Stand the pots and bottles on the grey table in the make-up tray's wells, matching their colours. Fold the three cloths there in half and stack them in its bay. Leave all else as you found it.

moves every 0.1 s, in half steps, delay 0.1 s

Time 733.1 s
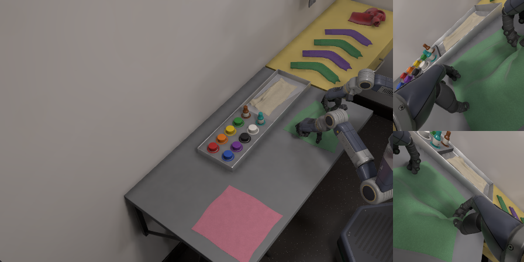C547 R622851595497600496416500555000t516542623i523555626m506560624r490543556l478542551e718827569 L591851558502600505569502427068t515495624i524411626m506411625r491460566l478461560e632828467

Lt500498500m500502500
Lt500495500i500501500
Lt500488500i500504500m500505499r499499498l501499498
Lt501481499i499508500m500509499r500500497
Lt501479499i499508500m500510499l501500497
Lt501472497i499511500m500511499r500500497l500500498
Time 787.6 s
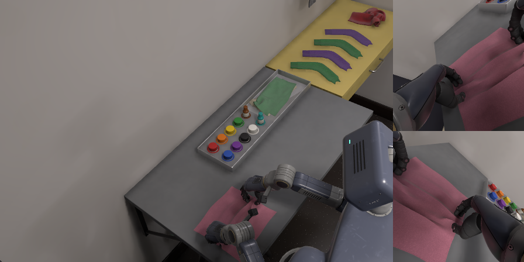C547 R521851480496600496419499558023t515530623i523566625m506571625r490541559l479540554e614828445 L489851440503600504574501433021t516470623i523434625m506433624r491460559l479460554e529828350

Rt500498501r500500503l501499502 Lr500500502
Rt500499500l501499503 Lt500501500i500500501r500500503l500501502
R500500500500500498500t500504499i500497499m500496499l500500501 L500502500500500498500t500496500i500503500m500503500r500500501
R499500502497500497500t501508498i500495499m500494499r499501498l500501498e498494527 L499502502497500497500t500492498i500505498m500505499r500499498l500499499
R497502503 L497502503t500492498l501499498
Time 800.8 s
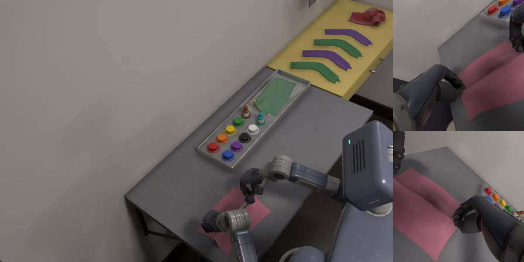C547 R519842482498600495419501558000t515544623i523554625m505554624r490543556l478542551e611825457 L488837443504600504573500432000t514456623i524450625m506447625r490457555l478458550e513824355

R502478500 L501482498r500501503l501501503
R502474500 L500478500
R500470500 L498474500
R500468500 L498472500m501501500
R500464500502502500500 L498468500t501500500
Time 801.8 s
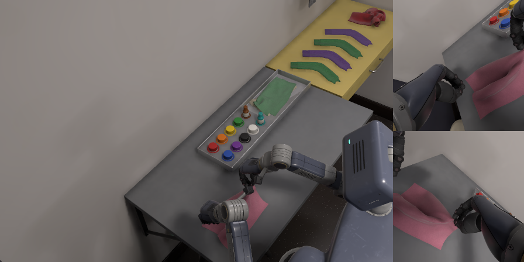C547 R519826482498600496420501560000t515544623i523554625m505554624r490543556l478542551e605819468 L486823444503600504572500431000t514456623i524450625m506447625r490459560l479460554e503819361

R500462500 L498468500r500500501
R500464500500500502500 L500470500
R500468500 L500472500
R501472498 L500476500500502500500e480484509
R501478498500502500500 L500480500
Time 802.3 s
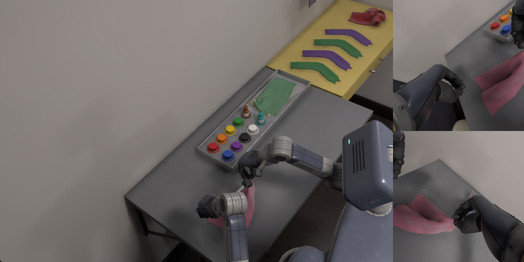C547 R518816482497600496420500561000t515544623i523554625m505554624r490543556l478542551e600815474 L486815445504600504572500431000t514456623i524450625m506447625r490458561l479460555e498815365

R500482498 L500482498m500502500
R500484500 L500486498
R502486500 L500490500
R502490500 L502492500m500501499
R502492500 L502494500
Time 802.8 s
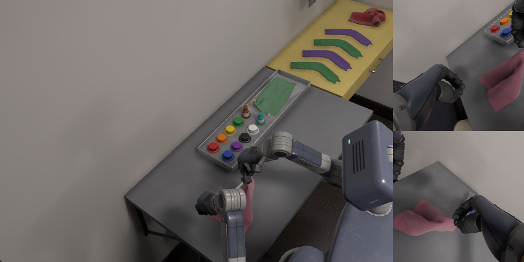C547 R518811482497600496421500561000t515544623i523554625m505554624r490543556l478542551e598812476 L485811445504600504572500430000t514456623i524450625m506448625r490458561l479460555e495812367

L502496500
hold
L501498498
hold
hold
hold
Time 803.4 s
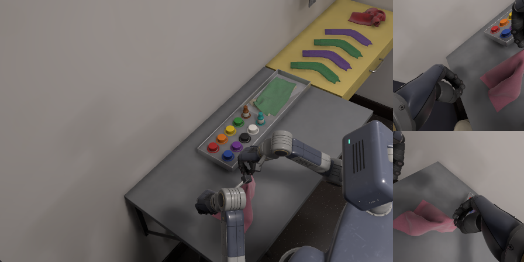C547 R518810483497600496421500561000t515544623i523554625m505554624r490543556l478542551e597812477 L485810445504600504572500430000t514456623i524450625m506448625r490458561l479460555e495812367

hold
R502500500499500502500 L500502500
R500502500 L499506502
R500504502497500503500 L499512504
R500508502493498504500 L499514506
R501512504489498507500 L498520509
R501514506490498509500 L497524513
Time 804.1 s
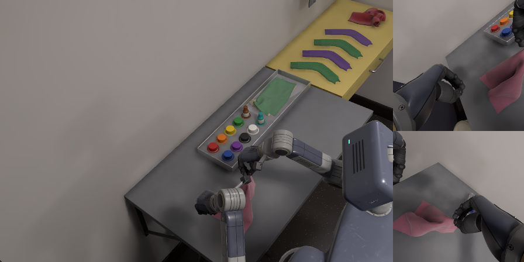C547 R518811483495600493421500561000t515544623i523554625m505554624r490543556l478542551e599813476 L485813446504600503572500430000t514456623i524450625m506448625r490458561l479460555e495813367

R501516506488498511500 L496530516
R500518508486498512500 L496534517
R500520508484498512500 L494540518500502500500
R500520508484498512500 L493546520
R500518508486498510500 L492550525
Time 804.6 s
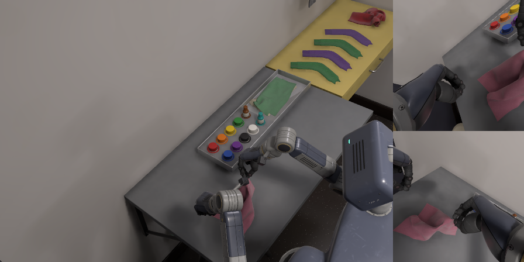C547 R517816485485597480419500559000t515544623i523554625m505554624r490543556l478542551e604818470 L483822451504600503571499430000t514456623i524450625m506448625r490458561l479460555e498815366

R501514506488500509500e516508490 L492552527e507506496
R501512504492500508500 L497550530e506504501
R500510502493498506500 L506548532502502501500e508504506
R500506502495498503500 L514544532
L520538532
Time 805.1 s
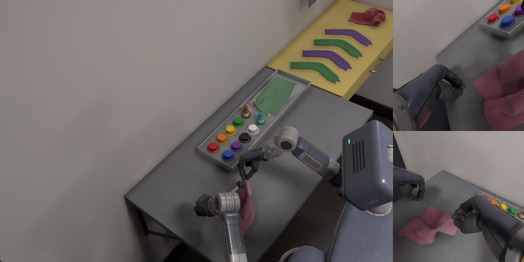C547 R516820486478593470418500558000t515544623i523554625m505554624r490543556l478542551e608821466 L482836459504600503571500429000t514456623i524450625m506448625r490458561l479460555e501817366

R501500498499500502500 L522530530
R501500498 L521526526
R502500500500500500500 L517524518
L514522513
R500498498 L508518508
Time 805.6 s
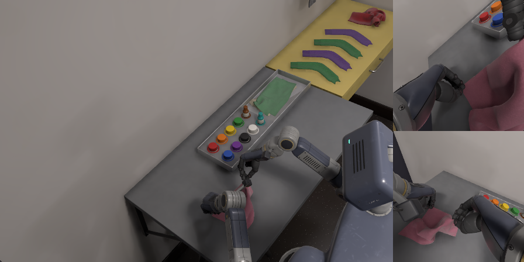C547 R517821487477592468418500558000t515544623i523554625m505554624r490543556l478542551e608821465 L487845467503600504570500429000t514456623i524450625m506448625r490458561l479460555e503817370

L505516503
L502512500
L500510498
L500510498
L501510498
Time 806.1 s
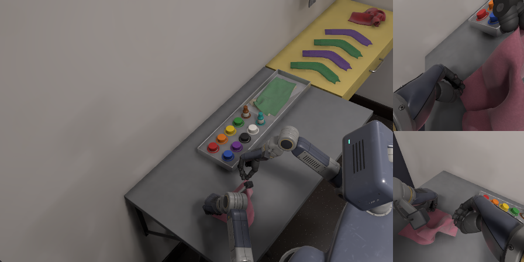C547 R516821487477592468418500558000t515544623i523554625m505554624r490543556l478542551e608821466 L488849468503600504570500429000t514456623i524450625m506448625r490458561l479460555e504818371

L501508498500502500500
L500506498t502496499i499505499m500503499
L500504500t502489496i498508497m500506497r500500499
R500500500 L499504502t503483493i497511496m500508496r500500498l500499498
R498500500 L495504505r500499497
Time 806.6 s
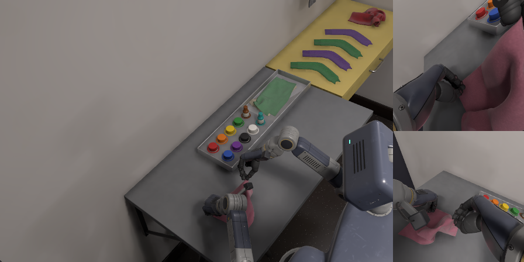C547 R517821486477592468418500558000t515544623i523554625m505554624r490543556l478542551e608821465 L488851469503600504570501428000t514456623i524452625m506449624r490458561l479460555e505818370

R497498503 L491502506l500499498
R495498503 L486502512r500499498l500499498
R493500506 L481502515r500499498
R493500506 L476502518
R491498506 L472502521t502483493
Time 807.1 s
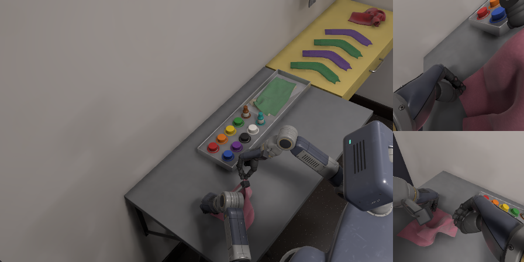C547 R515821488477592468418500558000t515544623i523554625m505554624r490543556l478542551e607820467 L485851471504600504570500428000t515456623i525455624m507450623r490457557l478458552e503816373

R489498507 L471502524e481478521
R489500507 L471502524
R491500506 L471502524
R491498506 L472502521
R491498506 L476502518
